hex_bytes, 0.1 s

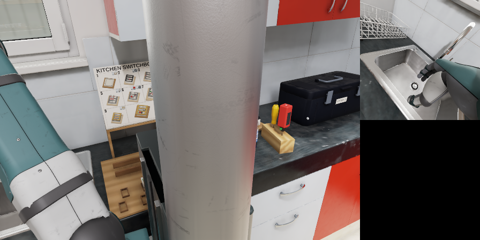R -635 504 566, -18 98 -11, -61 -3 79, 54, tips 15 12 124, 21 81 125, 4 82 126. Base. Camera 652, -2 42 91, 100 6 0

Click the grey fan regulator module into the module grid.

8008008008008008006F580080080080080080080080080081880078D
